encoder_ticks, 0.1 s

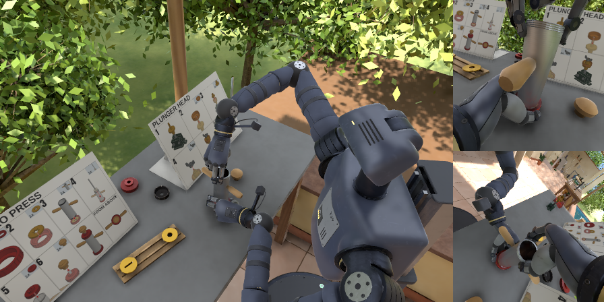R joints 127 71 -124 119 -56 55 139, 420 -223 985, 0 1 -100, 22 97 1, 48, tips 15 15 124, 24 78 125, 6 77 126, -10 43 56, -22 42 51. L joints 42 5 -87 106 -16 -65 120, 412 -224 839, 18 -75 -63, -98 -6 -21, 65, tips 19 -14 125, 21 -98 125, 1 -91 130, -10 -40 67, -22 -39 59. Torso joints 636. Base. Camera 384 550 1858, 2 -71 -70, -100 -6 3
3487,2853,636,3402,1410,2674,3629,48,15,15,124,24,78,125,6,77,126,-10,43,56,-22,42,51,2525,2106,1056,3252,1861,1311,3415,65,19,-14,125,21,-98,125,1,-91,130,-10,-40,67,-22,-39,59,636,0,0,2048

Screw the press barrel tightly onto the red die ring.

3486,2853,638,3403,1411,2677,3618,33,18,38,120,23,66,123,6,65,122,-10,42,56,-22,42,51,2524,2105,1057,3250,1863,1311,3416,50,18,-28,123,21,-98,125,1,-75,129,-10,-40,67,-21,-39,59,636,0,0,2048
